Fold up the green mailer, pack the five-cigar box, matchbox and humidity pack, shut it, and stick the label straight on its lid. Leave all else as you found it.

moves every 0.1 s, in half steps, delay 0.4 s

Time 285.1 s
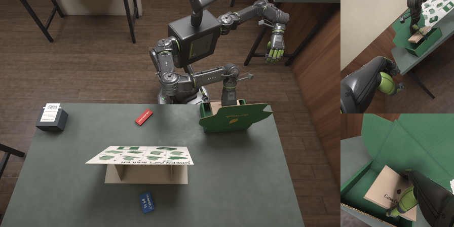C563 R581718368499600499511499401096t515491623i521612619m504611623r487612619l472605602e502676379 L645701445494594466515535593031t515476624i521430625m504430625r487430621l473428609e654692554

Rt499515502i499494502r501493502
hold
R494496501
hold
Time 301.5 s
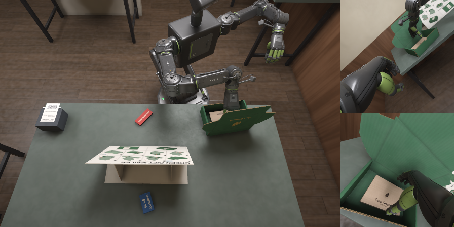C563 R583718367500600499510499401093t515492624i521602625m504599625r488598622l472598606e503677379 L645701445494594466515535593031t515476624i521430625m504430625r487430621l473428609e654692554

Ri500501500
R493496503t500504500i501496500m500496500r500496500l500496502
R453484512i500496500
R407468524500498500500t500504500i500497499m500496500r500496500
R377472522501490498500i500497500
R370484514501480498500i500501500m500499500r500498500l500499500
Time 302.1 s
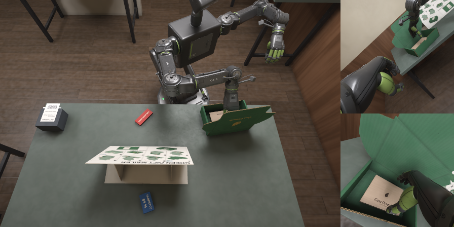C563 R582718367500600499510499401086t515497624i521599626m504597625r488598622l472598606e503677379 L645701445494594466515535592031t515476624i521430625m504430625r487430621l473428609e654692554

R367494508500474500500t500501500i500497500m500499500e349516529
R370498504500472500500i500499500l500499500
R371500503502472501500t500501500i500498500m500499500
R371500503502472501500t500501500i500501500r500499500l500499501
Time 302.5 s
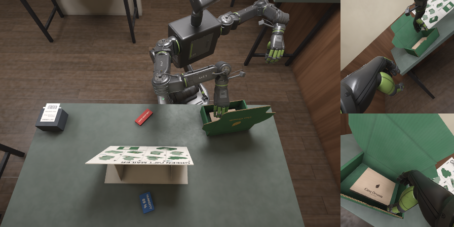C563 R566714370500600499513499401077t515501624i521594625m504593625r488593621l472594607e486676379 L645701446494594466515535592031t515476624i521430625m504430625r487430621l473428609e654692554

R371500503502472501500i500498500m500499500
R371500503502472501500t500501500i501500500r500499500
R371500503501472498500i500498500m500499500r500499500
R372500501501472498500t500501500i500501500r500499500l500499500
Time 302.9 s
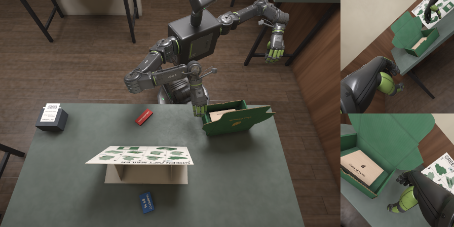C563 R538713370501600499533499406075t515502624i521592626m504592625r488592621l472593607e453682388 L645701446494594466515535592031t515476624i521430625m504430625r487430621l473428609e654692554

R372498501500472500500i500498500m500499500r500499500e441544617
R372498501499472502500t500501500i500500499r500499500e458546602
R375500500500472500500t500501500i500498500m500498500e474538586
R380502499502472501500t500502500i500501500m500499500e483526568
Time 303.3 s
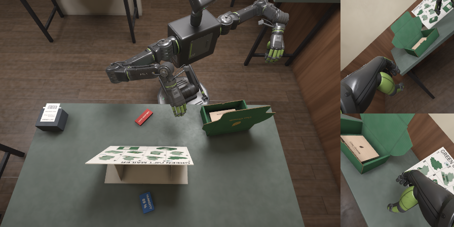C563 R509713370501600499552499415073t515503624i521591626m504591625r488591621l472592608e426692412 L645701446494594466515535592031t515476624i521430625m504430625r487430621l473428609e654692554

R402512499499476502500t500501500i500498500m500499500l500498501e492522548
R428528500499482502500
R462540499
R487548498l500501500
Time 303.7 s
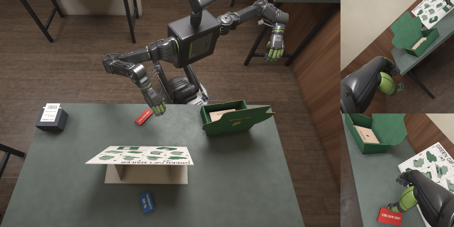C563 R481713370502600499568498427071t515504624i521590625m504590625r488590621l473591608e416701435 L644701446494594466516535592031t515476624i521430625m504430625r487430621l473428609e654692554

R498534499
hold
hold
hold
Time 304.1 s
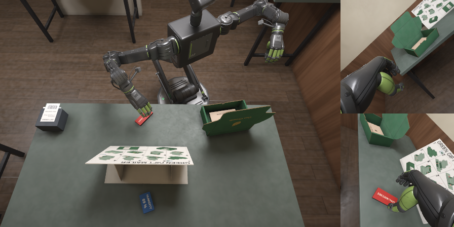C563 R464719370501600499577498437069t515505624i521588625m504589625r488590621l473590609e414705444 L644701446494594466516535592031t515476624i521430625m504430625r487430621l473428609e654692554

hold
R504500498
R505500496
R505500496
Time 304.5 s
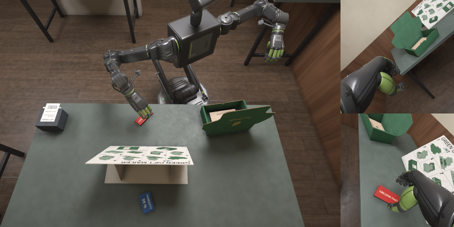C563 R464723370501600499577499436069t515505624i521588625m504589625r488590621l473591609e414705446 L644701446494594466516535592031t515476624i521430625m504430625r487430621l473428609e654692554

hold
hold
R499530497
R498560496500502500500
R497564498
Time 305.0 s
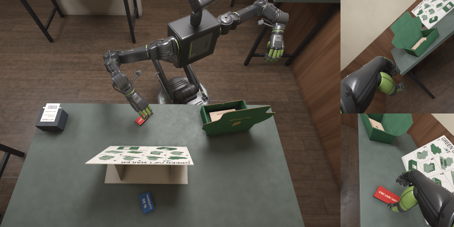C563 R464723370501600499577499436069t515505624i521588625m504589625r488590621l473591609e414705446 L644701446494594466516535592031t515476624i521430625m504430625r487430621l473428609e654692554

R499554497500502500500e501514517
R501546498
R501538498
R500524500
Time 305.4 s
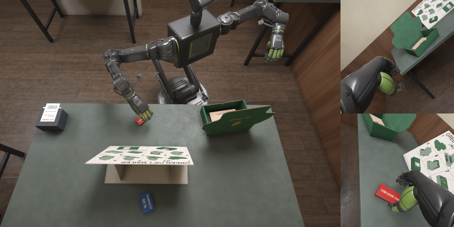C563 R464732369501600499577499436069t515505624i521588625m504589625r488590621l473591609e414706448 L644701446494594466516535592031t515476624i521430625m504430625r487430621l473428609e654692554

hold
hold
Rt500506500i500493500m500494500r500494500l500495501
Rt500512500i500487500m500488500r500488500l500488501
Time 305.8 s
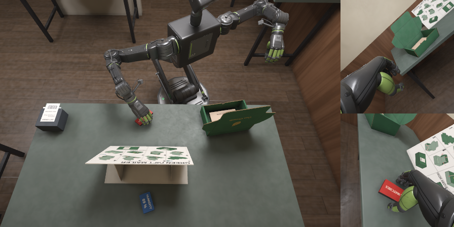C563 R464741369501600499576499435069t515505624i521588625m504589625r488590621l473591609e414707451 L644701446494594466516535592031t515476624i521430625m504430625r487430621l473428609e654691554

Ri500487500m500488500r500488500l500490500
Rt500511500i500488500m500488500r500488500l500494499
Rt500510500i500496500m500495500r500495500l499493499
Rt500510500i500496500m500495500r500495500l499497500
Rt500501500i500499500m499500500r500494500l500493500
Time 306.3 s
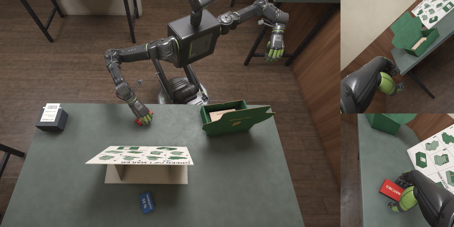C563 R464741369501600499576499435059t515508624i521582625m504583625r488584622l473584611e414707451 L645701446494594466516535592031t515476624i521430625m504430625r487430621l473428609e654691554

Rt500504499i500496499m500499499
Rt501509498i500495499m500498499r500499500
R501502498r500499499
Rt500512499i500495500m500497500l500498500
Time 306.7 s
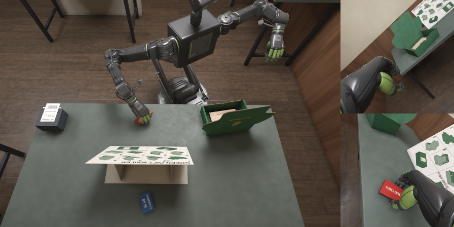C563 R464741369500600499576499435042t515515625i521572625m504573625r488573622l472575609e414707451 L645701446494594466516535592031t515476624i521430625m504430625r487430621l473428609e654691554

Ri500494499
Rm500497500r500499500l500498500
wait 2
R501478498
R501450498
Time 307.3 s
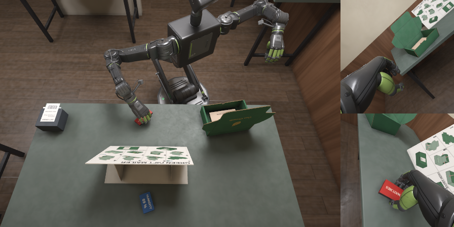C563 R464741369500600499576499435041t515515625i521570625m504571625r487572621l473568610e414707451 L645701446494594466516535592031t515476624i521430625m504430625r487430621l473428609e654691554

R501422498
R506408499e501492469
R523410498500496500500e504490455
R544424498500490500500e507484442
R580452498502482501500
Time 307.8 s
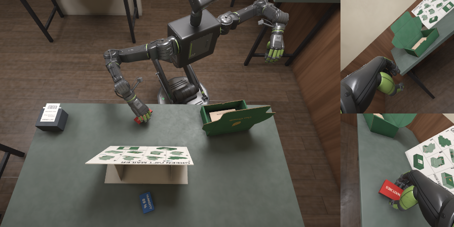C563 R464734369501600499576499435041t515515625i521571625m504572625r487572622l473568610e414706450 L644701446494594466516535592031t515476624i521430625m504430625r487430621l473428609e654691554

R609480498502478501500
R622494497500476500500
R624498498501474498500
R624496498501474498500
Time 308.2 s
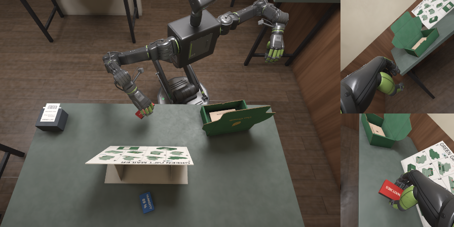C563 R471717369501600499579499439041t515515625i521571625m504572625r487572622l473568610e415704441 L644701446494594466516535592031t515476624i521430625m504430625r487430621l473428609e654692554

R624496498500474500500
R624496498498474499500
R624496498498474499500e564464415
R622496497500476500500
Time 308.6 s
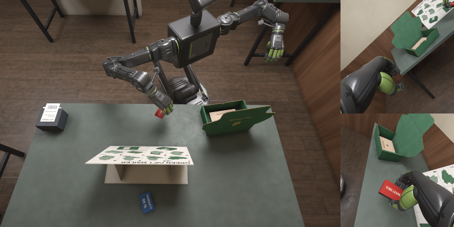C563 R501715370501600500591500458041t515516625i521571625m504572625r487572622l473568610e421695420 L644701446494594466516535592031t515476624i521430625m504430625r487430621l473428609e654692554

R622496497500476500500
R624498498499474497500
R624494498499474497500
R621496499500474500500e607476441
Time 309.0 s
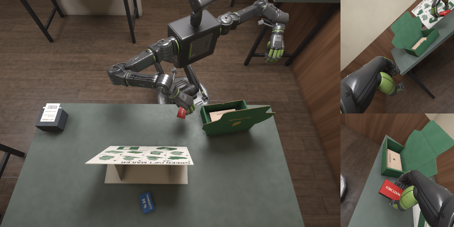C563 R524714370500600500597500474040t515516625i521571625m504572625r487572622l473568610e431690405 L645701446494594466516535592031t515476624i521430625m504430625r487430621l473428609e654692554

R621496499498474499500e610478451
R621496499499474497500e616484460
R621496499499476497500t499511498m500496498
R609502496498480499500
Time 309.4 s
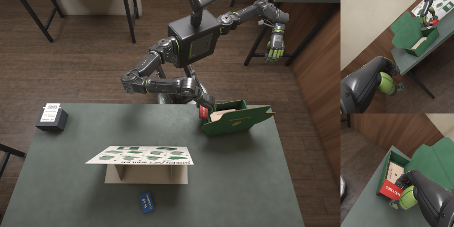C563 R552714371500600501600500494040t515516625i521571625m504572625r487572622l473568610e452684388 L645701446494594466515535593031t515476624i521430625m504430625r487430621l473428609e654692554

R593508490498484499500
R573518484
R554524481
R527516484
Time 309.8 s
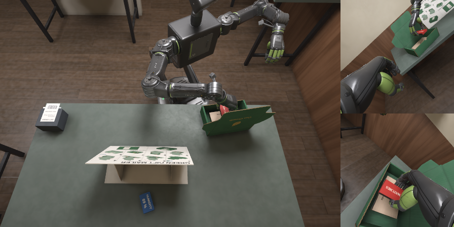C563 R579714371500600501599500513040t515516624i521571625m504571625r487572622l473568610e478680379 L645701445494594466515535593031t515476624i521430625m504430625r487430621l473428609e654692554

R506504494
hold
hold
hold
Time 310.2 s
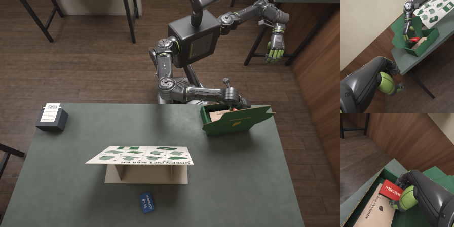C563 R594718368500600501598500518040t515515624i521570625m504571625r487572622l473568610e497682378 L645701445494594466515535593031t515476624i521430625m504430625r487430621l473428609e654692554

hold
hold
R494496501
hold
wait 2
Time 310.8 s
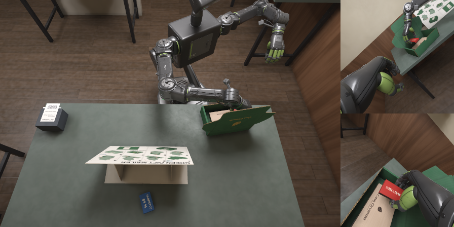C563 R594719368501600500598499518040t515515624i521570625m504571625r487572622l473568610e498683378 L645701445494594466515535592031t515476624i521430625m504430625r487430621l473428609e654692554

R497526501
R497552501e495520497
R497558501e495524497
R497550501e497520498
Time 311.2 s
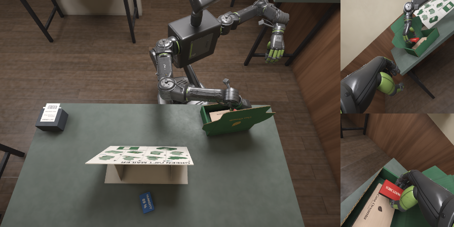C563 R594718368501600500598499517040t515515624i521570625m504571625r487572622l473568610e497683378 L645701445494594466515535593031t515476624i521430625m504430625r487430621l473428609e654692554

R497540501
R497530501
R497514501
Rt500508500i499496500m500498500
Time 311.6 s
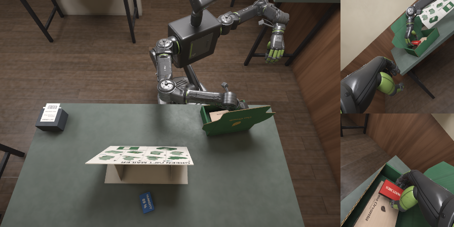C563 R594727368501600500598499518040t515515624i521570625m504571625r487572622l473568610e496686377 L645701445494594466515535593031t515476624i521430625m504430625r487430621l473428609e654691554

Rt500503500i500499500m500499500
Rt500499500i500501500m500501500r500501500l500501500
Rt500497500i500503500m500503500r500504500l500504500
Rt500495500i500505500m500505500r500506500l500506500
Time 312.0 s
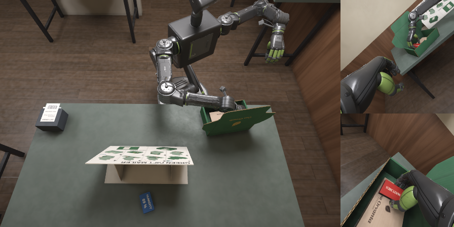C563 R594734368501600500598499518041t515515624i521571625m504571625r487572622l473568610e496689377 L645701445494594466515535593031t515476624i521430625m504430625r487430621l473428609e654692554

Rt500490500i500514500m500513500r500513500l500518500
Rt500494500r500511500l500515500
Rt500498500
Rl500504499
hold
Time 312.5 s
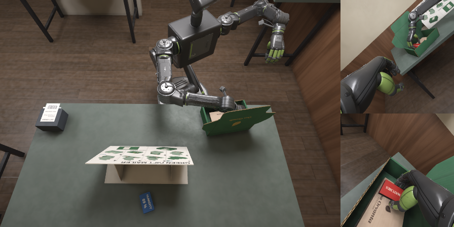C563 R594734368501600500598499518047t515512625i521574625m504575625r487576622l473572610e496689377 L645701445494594466515535592031t515476624i521430625m504430625r487430621l473428609e654692554

hold
hold
R496468502
R492436504t500498500i500503500m500503501r500503500
R476416511
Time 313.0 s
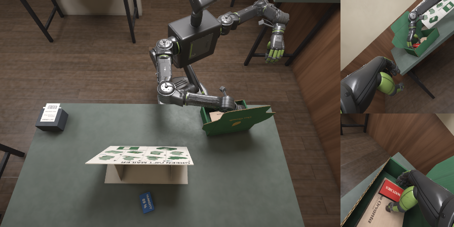C563 R594734368501600500598499518064t515507625i521586625m504586625r487586622l473588609e496689377 L645701445494594466515535593031t515476624i521430625m504430625r487430621l473428609e654692554

R454418515500498500500t500496500i500504500m500505500r500504500l500502499
R422436513e431472507
R396460505500496500500t500496500i500504500m500504500r500504500l500504499e410488509
R384470502e401500515
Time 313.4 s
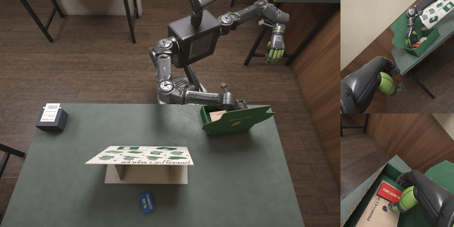C563 R593725369501600500598499518066t515506625i521588625m504587625r487588622l473588609e496687377 L645701445494594466515535593031t515476624i521430625m504430625r487430621l473428609e654692554

R388476502502496501500e406502522
R430486501502496501500l500502499
R476494501
hold
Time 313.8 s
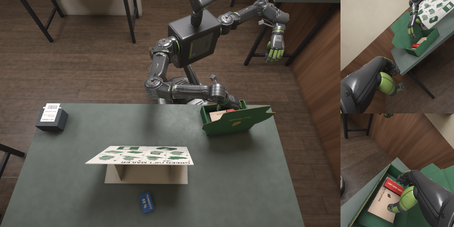C563 R575713370501600499598499519075t514502625i521592625m504592625r487592622l473592608e481681378 L645701445494594466516535592031t515476624i521430625m504430625r487430621l473428609e654691554

hold
Rl500499500
hold
R497496501l500499501 L497496501
